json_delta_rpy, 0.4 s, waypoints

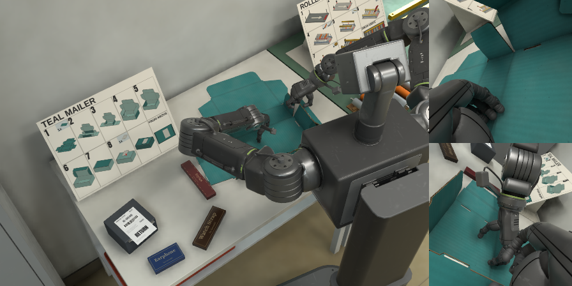R 485 -89 127, 3 5 -100, 23 97 5, 17, tips 14 19 90, 14 61 92, 5 37 63, -8 34 56, -18 33 50. L 521 29 14, 0 0 -100, -71 70 0, 56, tips 11 -4 104, 18 -73 105, 3 -73 104, -10 -75 102, -24 -76 91. Base. Camera -549 598 1391, 61 -22 -76, -39 -92 -5

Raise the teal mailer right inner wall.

{"right": {"position": {"x": 5.6, "y": -89.3, "z": -10.0}, "rotation": {"roll": 1.6, "pitch": 0.1, "yaw": 0.0}, "grip": 0.23, "thumb": {"thumb_x": 0.1, "thumb_y": 0.2, "thumb_z": 0.5}, "index": {"index_x": 0.0, "index_y": -0.3, "index_z": -0.2}, "middle": {"middle_x": 0.1, "middle_y": -0.6, "middle_z": 0.2}, "ring": {"ring_x": 0.3, "ring_y": 0.2, "ring_z": -0.1}, "little": {"little_x": 0.2, "little_y": 0.0, "little_z": 0.1}}, "left": {"position": {"x": -0.8, "y": 1.7, "z": -12.0}, "rotation": {"roll": 0.3, "pitch": -0.1, "yaw": 0.4}, "grip": 0.67, "thumb": {"thumb_x": 1.2, "thumb_y": -2.0, "thumb_z": 0.9}, "index": {"index_x": -0.2, "index_y": -0.5, "index_z": 0.2}, "middle": {"middle_x": 0.2, "middle_y": -1.0, "middle_z": 1.1}, "ring": {"ring_x": 0.0, "ring_y": 0.1, "ring_z": 0.0}}, "base": {"forward": -0.2, "left": 0.1, "turn_left": 0.0}}
